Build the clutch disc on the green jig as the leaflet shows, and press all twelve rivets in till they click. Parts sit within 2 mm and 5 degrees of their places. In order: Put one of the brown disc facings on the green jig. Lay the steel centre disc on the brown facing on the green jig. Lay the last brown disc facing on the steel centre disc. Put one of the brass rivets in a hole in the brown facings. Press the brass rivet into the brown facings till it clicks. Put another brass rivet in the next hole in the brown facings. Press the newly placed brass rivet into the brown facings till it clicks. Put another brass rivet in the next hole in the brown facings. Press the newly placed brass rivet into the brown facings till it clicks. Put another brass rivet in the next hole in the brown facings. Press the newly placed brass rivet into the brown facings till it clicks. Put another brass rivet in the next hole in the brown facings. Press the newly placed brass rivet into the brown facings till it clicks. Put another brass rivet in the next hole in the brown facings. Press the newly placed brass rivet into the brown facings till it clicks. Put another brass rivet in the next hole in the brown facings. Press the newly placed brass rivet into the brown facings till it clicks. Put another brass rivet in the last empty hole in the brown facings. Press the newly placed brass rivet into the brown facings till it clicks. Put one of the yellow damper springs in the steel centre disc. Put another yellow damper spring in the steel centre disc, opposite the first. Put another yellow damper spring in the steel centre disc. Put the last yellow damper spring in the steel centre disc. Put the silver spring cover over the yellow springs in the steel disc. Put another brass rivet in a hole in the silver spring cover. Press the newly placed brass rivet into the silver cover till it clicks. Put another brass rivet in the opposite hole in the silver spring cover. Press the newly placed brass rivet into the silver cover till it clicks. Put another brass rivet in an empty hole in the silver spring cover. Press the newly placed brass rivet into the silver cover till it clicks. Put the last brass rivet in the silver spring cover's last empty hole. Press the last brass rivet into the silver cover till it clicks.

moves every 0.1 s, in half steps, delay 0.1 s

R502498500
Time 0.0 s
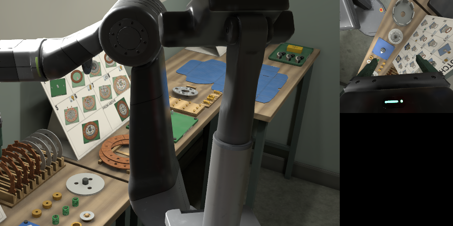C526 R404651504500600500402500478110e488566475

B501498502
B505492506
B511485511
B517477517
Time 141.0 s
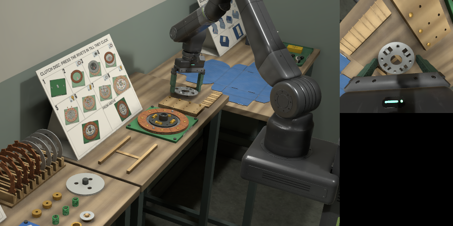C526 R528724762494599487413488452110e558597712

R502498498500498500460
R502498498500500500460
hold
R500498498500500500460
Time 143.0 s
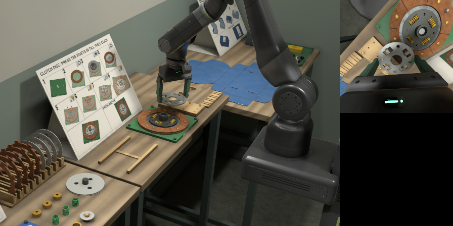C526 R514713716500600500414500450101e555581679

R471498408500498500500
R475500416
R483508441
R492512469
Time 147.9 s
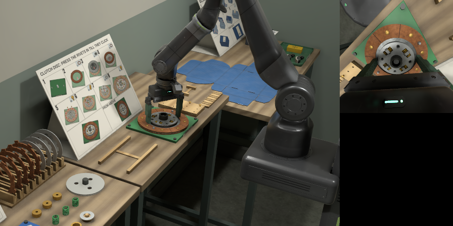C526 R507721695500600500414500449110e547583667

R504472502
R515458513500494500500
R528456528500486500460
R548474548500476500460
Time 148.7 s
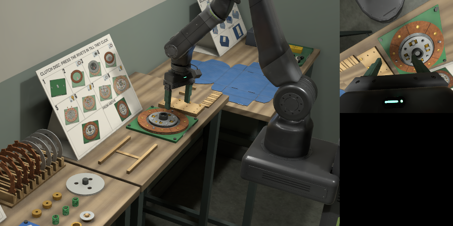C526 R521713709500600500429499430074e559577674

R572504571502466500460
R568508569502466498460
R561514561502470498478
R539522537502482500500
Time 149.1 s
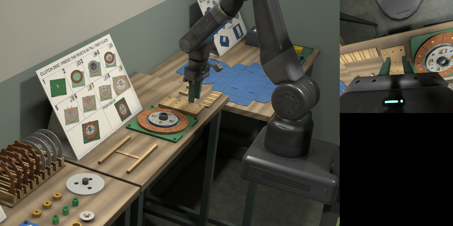C526 R536714725500600500449499414024e564577683

R517524515500492500500
R504516504
hold
R500498498502500500500
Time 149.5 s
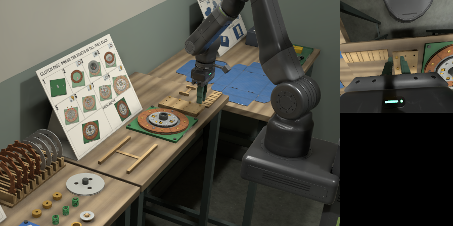C526 R541719730500600499457499410021e564580689

R502498498
hold
hold
hold
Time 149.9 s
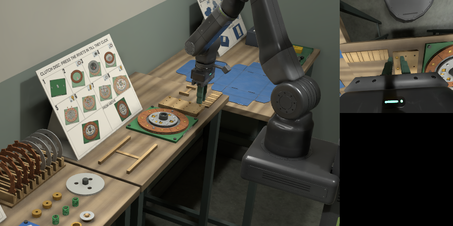C526 R542719730500600500457500410021e564580689

R500498496
hold
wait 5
R502506498
R502514498
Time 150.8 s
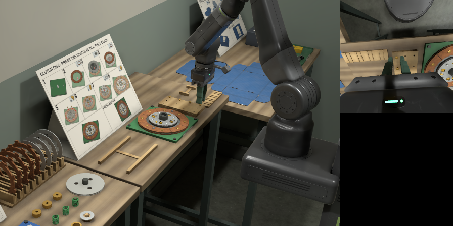C526 R541719730500600500457500410021e564580689

R500516498
R500514498
hold
hold
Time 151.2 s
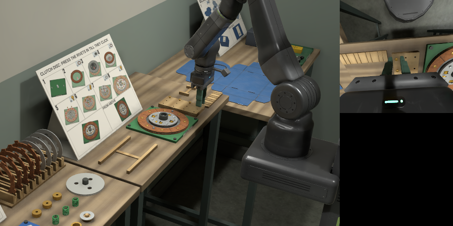C526 R541722730500600500457500410021e562582691

hold
R502500500500500500479
hold
R502498498
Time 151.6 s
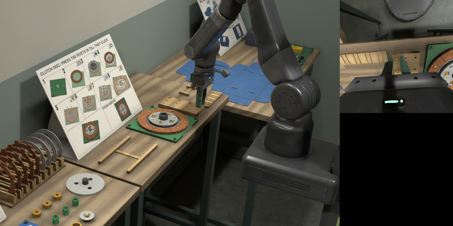C526 R541722730500600500457500410021e561582691

hold
hold
hold
R500494500
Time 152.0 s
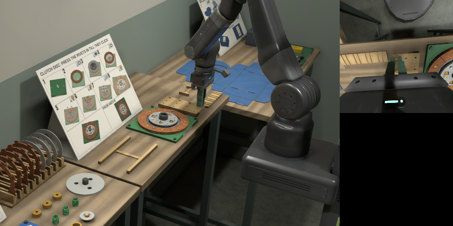C526 R541722730500600500457500410009e561582691

R500486498
R498472496500498500500
R491454491500494500500
R474454480500484500500
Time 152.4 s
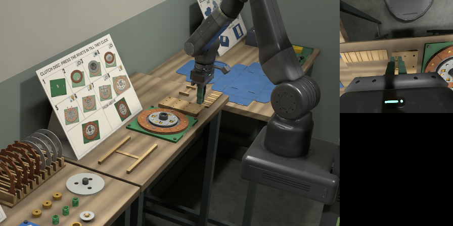C526 R541718730500600500458500409009e563580689

R453470466500472500500
R440486457500464500500
R436494455500462500500
R436498455500462500500
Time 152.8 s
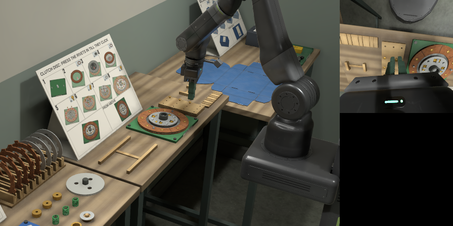C526 R530712722500600500479500402009e563577681

R436498455500462502500
R438498455498462502500
R438500455498462500500
R438500457500462500500
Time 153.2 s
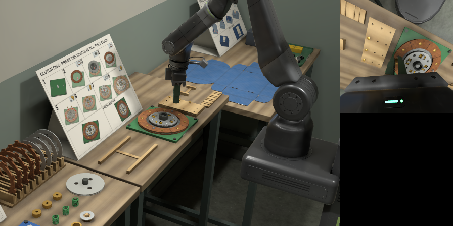C526 R516712712500600500509500400009e557579676

R441502459500462502500
R455512465500472502500
R477524482500486500500
R493524492500494500500
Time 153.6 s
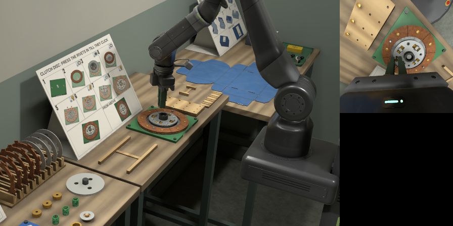C526 R504714704500600500532500405009e551581671

hold
R502500500
hold
hold
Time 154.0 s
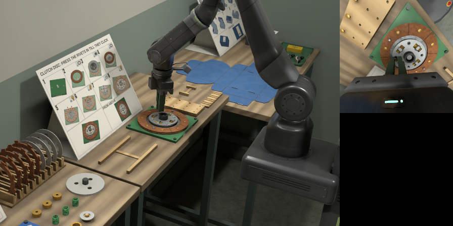C526 R504717704500600500534500406009e548583671

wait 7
R504506502
R504512502
R502514502
R502512500500500500510
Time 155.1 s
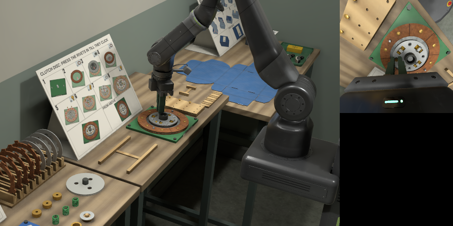C526 R504719704500600500533500406009e547584672

R502506498500500500507
R502502498
R502500500
hold
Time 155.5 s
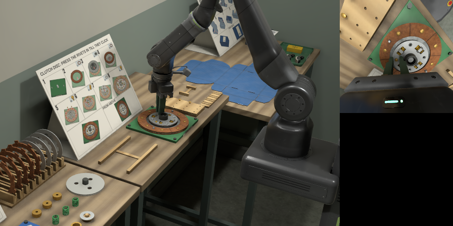C526 R504720704500600500533500406016e546585672

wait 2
R502490500
R500484500500500500485
R500488498
hold
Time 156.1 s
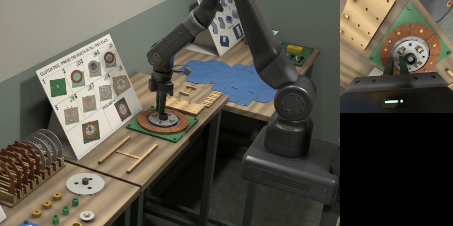C526 R504718704500600500533500406016e547584672

R502498500
hold
hold
R502500500
